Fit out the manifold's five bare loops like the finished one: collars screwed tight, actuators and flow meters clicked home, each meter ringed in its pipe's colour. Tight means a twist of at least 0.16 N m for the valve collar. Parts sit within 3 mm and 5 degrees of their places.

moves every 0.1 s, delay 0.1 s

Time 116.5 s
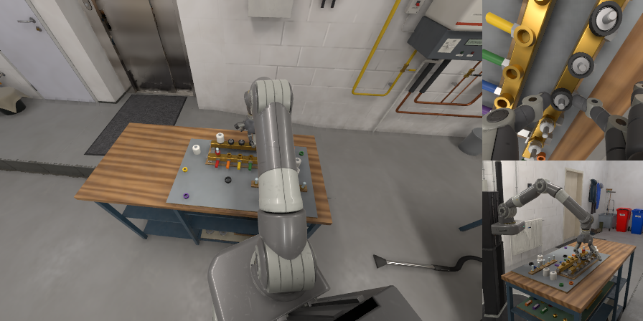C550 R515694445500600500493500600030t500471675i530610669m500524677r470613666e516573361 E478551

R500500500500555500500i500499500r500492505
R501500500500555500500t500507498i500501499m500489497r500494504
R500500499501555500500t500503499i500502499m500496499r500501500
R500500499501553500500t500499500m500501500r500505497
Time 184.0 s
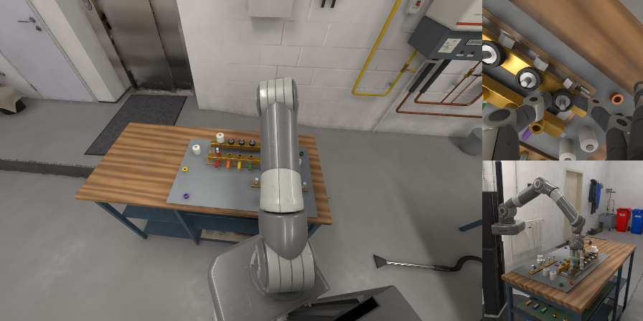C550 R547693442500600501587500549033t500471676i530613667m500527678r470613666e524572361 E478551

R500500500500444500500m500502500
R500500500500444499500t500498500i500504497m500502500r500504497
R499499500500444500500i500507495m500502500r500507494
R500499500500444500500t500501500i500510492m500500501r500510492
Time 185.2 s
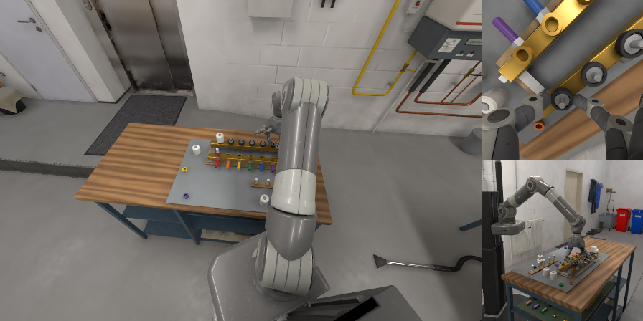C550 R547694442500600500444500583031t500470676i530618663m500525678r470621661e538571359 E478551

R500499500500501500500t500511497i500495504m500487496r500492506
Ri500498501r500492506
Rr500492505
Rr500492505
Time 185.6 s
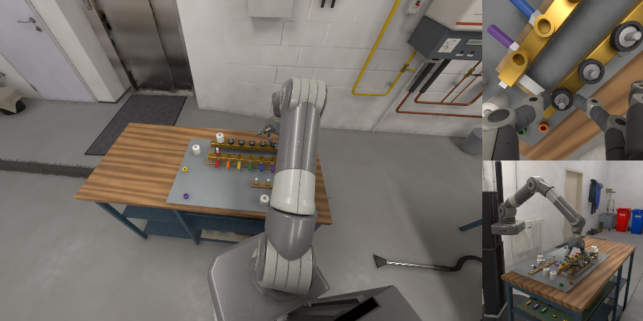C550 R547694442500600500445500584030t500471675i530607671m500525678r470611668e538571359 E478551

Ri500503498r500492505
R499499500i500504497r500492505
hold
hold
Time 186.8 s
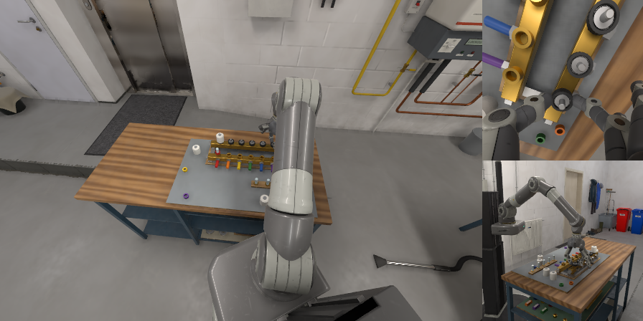C550 R546694442500600500481500598027t500473675i530608670m500523677r470596676e535571359 E478551

hold
Ri500498501r500499500
Rt500519493i500497501m500472488
Rt500507498i500499500m500490497
R500499500500501500500t500499500i500501499m500501500r500501500
R500499500t500498500m500502500
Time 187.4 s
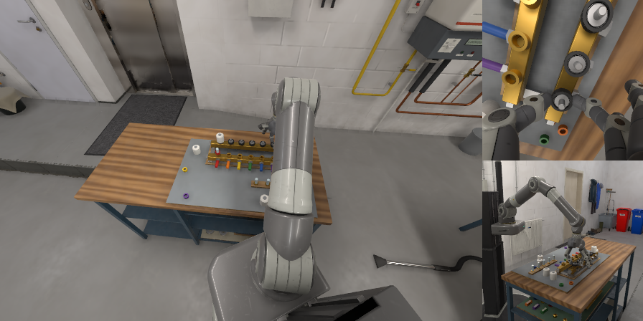C550 R546693442500600500482500598030t500471676i530602673m500524678r470595676e535571359 E478551

R500499500500501500500t500497500m500503500
Rt500497500i500501500m500504500
Rt500495500i500510494m500506500r500514492
Ri500515490r500517491
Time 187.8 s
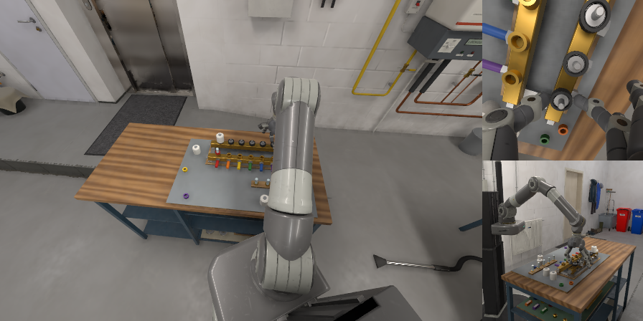C550 R546693442500600500483500599039t500467676i530606671m500529678r470599675e534571359 E478551

Rt500498500i500515489r500519488
R501501499i500512491m500502500r500515489
Ri500507494r500512491
R501501499i500504497r500508494
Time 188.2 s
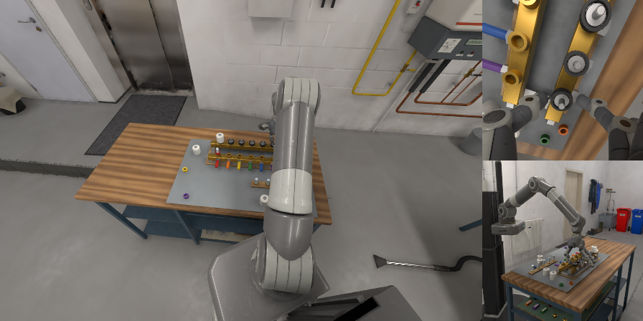C550 R546693442500600500483500599044t500465676i530623658m500532678r470620661e535571359 E478551

Ri500501499
Ri500504496r500501499
Ri500503497r500501499
R500499501500503500500t500505500m500496500
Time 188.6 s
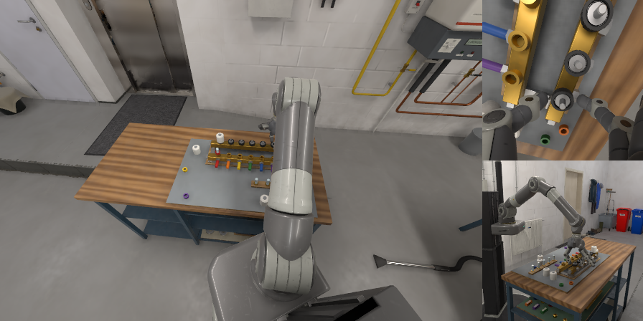C550 R546694442500600500483500599044t500465676i530622660m500533678r470623659e535571359 E478551

R500499501500508500500r500502498
R499500500500512500500m500496500
R499500500500513500500t500505500m500496500
R500500500500513500500m500496500
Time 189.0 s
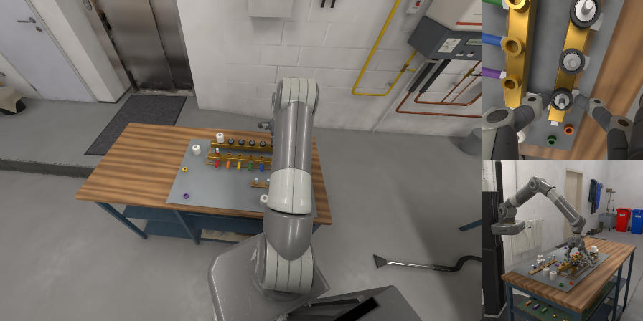C550 R546694442500600500499500600035t500470676i530622660m500528678r470622659e533571360 E478551

R500500500500513500500t500502499i500502498m500497499r500502498
R499500500500510500500t500505498i500499500m500493498r500499501
Rt500509497i500496504m500488496r500495504
Ri500494505m500488496r500492506
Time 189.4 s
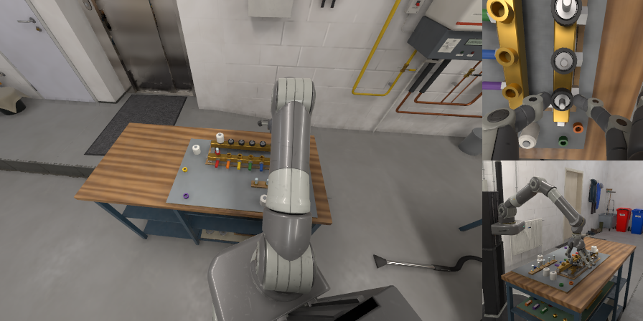C550 R546694442500600500513500599031t500471675i530617663m500525677r470620661e532571360 E478551

Rt500510497i500494505m500487496r500491507
Rt500509498i500493505r500492506
Rr500492505
R500499501t500507498i500495503m500490497r500496503
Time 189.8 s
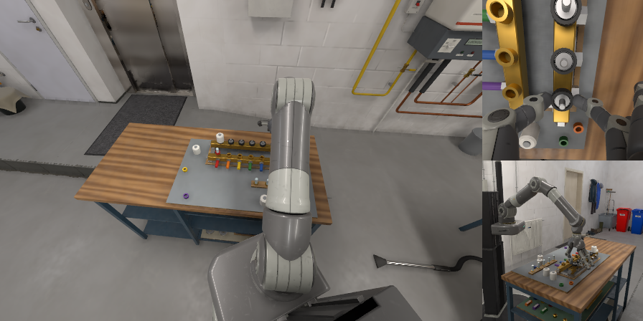C550 R546694442500600500513500599030t500472675i530610669m500525677r470609670e532571360 E478551

Rt500504499i500495503m500494499r500496502
Ri500497502m500496499r500498501
R499499501t500505499i500497501m500494499r500502499
Rt500506498i500497501m500492498r500506496
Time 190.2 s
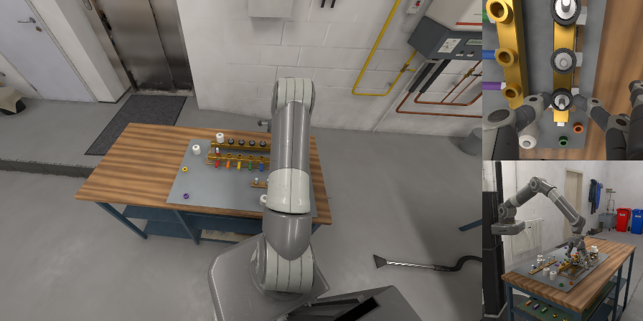C550 R546693442500600500513500599031t500471676i530605672m500525677r470602674e532571360 E478551

Rt500508498i500497502m500491497
R500499500500501500500t500511497i500495502m500487496
R500499500500504500500t500519493i500497501m500475490r500506496
R499499500500508500500t500523492m500469487r500505497
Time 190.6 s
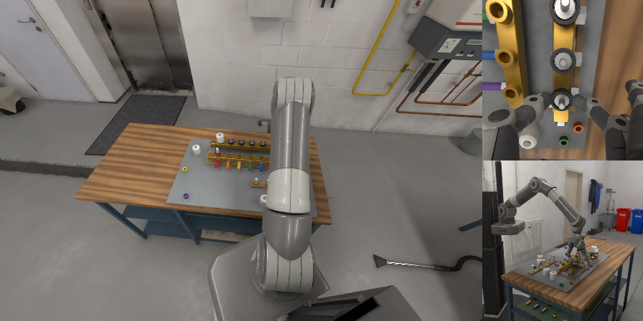C550 R546693442500600500515500599029t500472676i530600674m500524677r470606672e531571360 E478551

R499499500500514500500t500517494i500496502m500477491r500502498
R500499500500520500500t500515495i500495502m500479492
R500499500500522500500t500518494i500495502m500475490r500499501
R500499500500520500500t500520492m500471487r500494503
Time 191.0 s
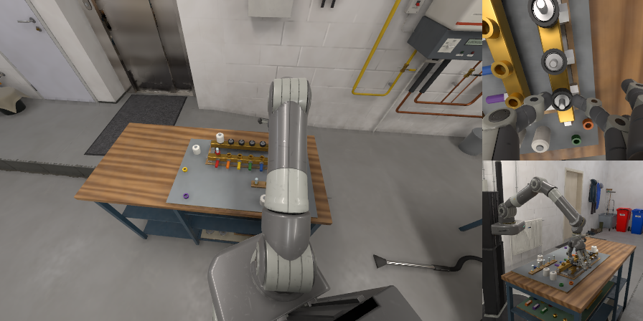C550 R546693442500600500541500591028t500472675i530595676m500524677r470608670e529571360 E478551

R500499500500512500500t500523491m500468485r500495503
R500499501500505500500t500525490m500464483
Rr500497502
R500499500r500497501
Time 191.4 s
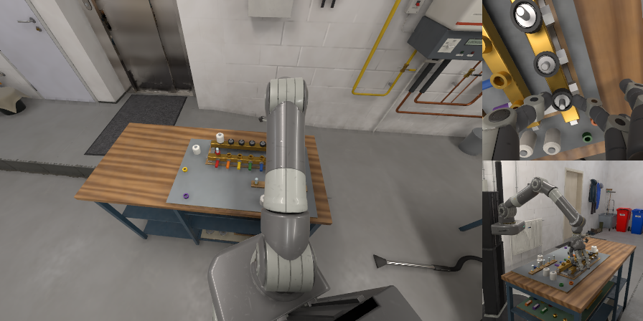C550 R546693442500600500550500587028t500472675i530595676m500524677r470602674e528572360 E478551

Rt500519493m500472488r500499501
Rt500507498m500490497r500502499
Rt500499500m500501500
Rt500498500m500502500
Rt500497500m500503500
Rt500496500m500503500
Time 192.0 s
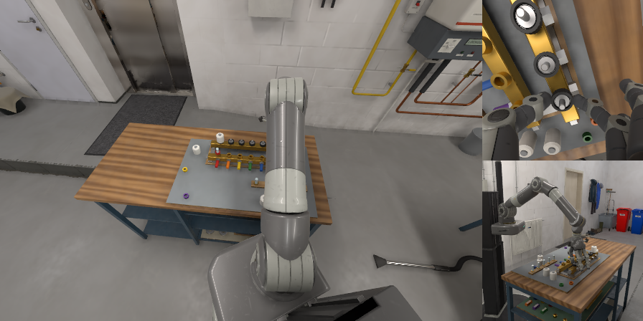C550 R546693442500600500550500587033t500470676i530595676m500526678r470602673e528571360 E478551

Rt500495500i500514493m500505500r500511493
Rt500497500i500520489r500516489
Rm500503500r500516488
R500501500i500515490r500510492
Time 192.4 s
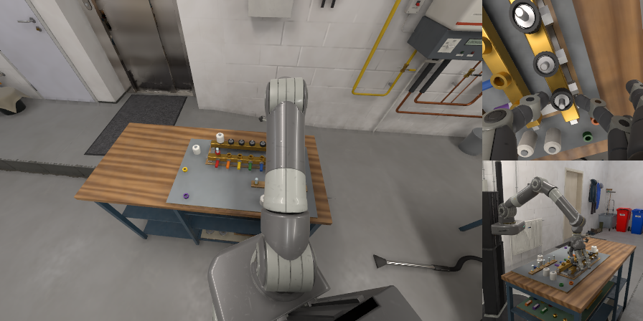C550 R546693442500600500550500586042t500466676i530610668m500531678r470614666e528571360 E478551

Ri500512491r500507494
Rr500505496
R500500499
Ri500502498
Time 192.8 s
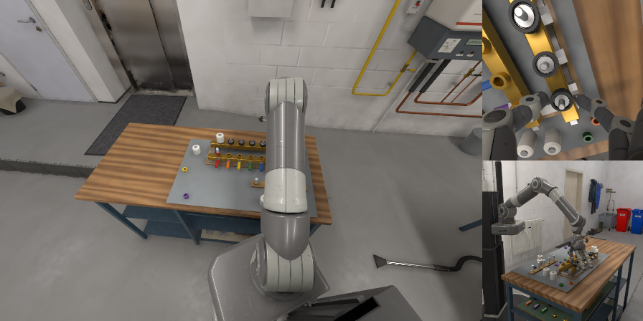C550 R546693442500600500550500586043t500466676i530623659m500532678r470624658e528572360 E478551

hold
R504498497500503500500t500493500m500508500
R513495491500507500500i500503497
R526494481501514500500t500494500i500503497
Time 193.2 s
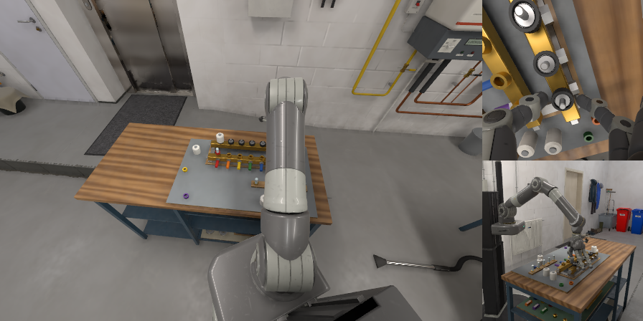C550 R548693441500600500553500585050t500463676i530622659m500536678r470625657e528570359 E478551

R541497470501523500500
R551501463500528499500
R552503462500529499500
R544505468500525499500
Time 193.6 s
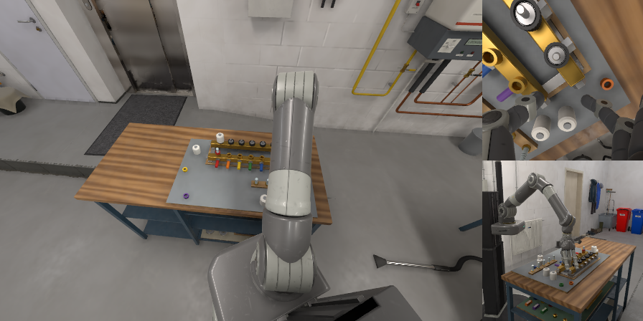C550 R566692427501600501579498561057t500459676i530622659m500540678r470625657e533563354 E478551

R531507477500518500500
R518506487500510500500
hold
R501500499
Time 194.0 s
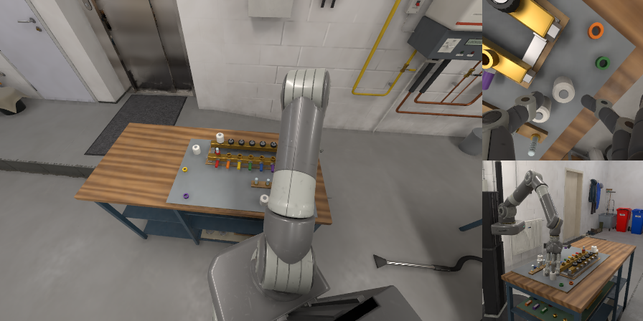C550 R578695418501600501592498540058t500459676i530622659m500540678r470625657e537563353 E478551

R500500500500500499500
hold
hold
R500510501
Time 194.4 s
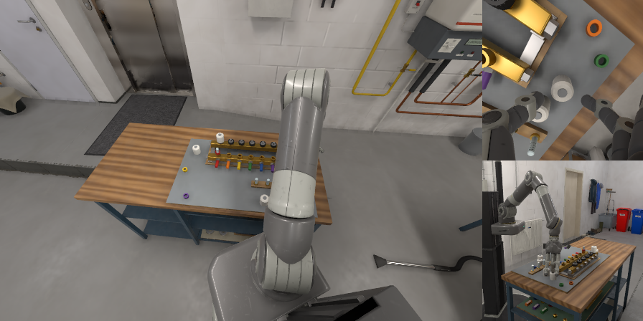C550 R578695418502600501592498540058t500459676i530622659m500540678r470625657e536563353 E478551

R500519501
R500523501
R501520500t500502500i500503498m500497500
R500514499t500504499i500502498m500494499
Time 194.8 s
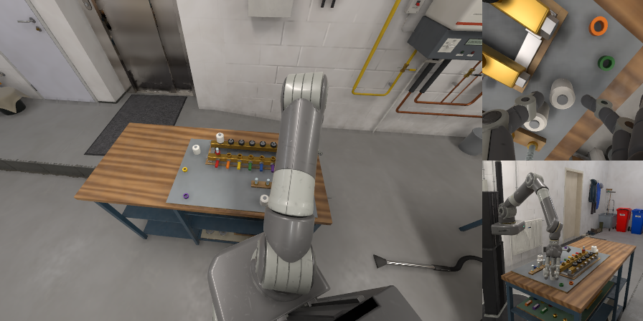C550 R578703419502600501592498540058t500459676i530622659m500540678r470625657e538568357 E478551

R500509500t500503500i500502498m500498500
Rt500510500m500491500
R499501500t500504500i500499500m500494500
Rt500513497i500494505m500479495r500496503
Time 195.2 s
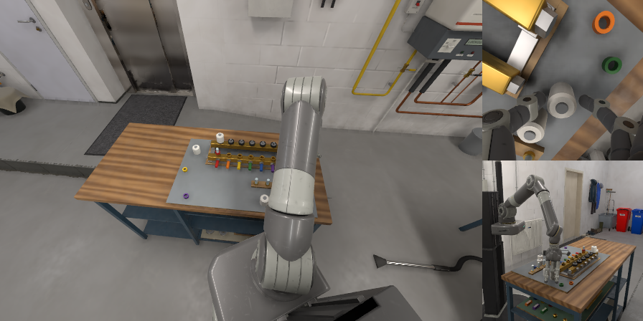C550 R578706419502600501592498540044t500465676i530624657m500533678r470625657e538569357 E478551

Rt500504500i500501499m500496500r500500499
R500498500t500505499i500501499m500494499r500501499
R500495500t500515496i500496503m500479493r500496503
R500491500t500524492i500492506m500465485r500493506
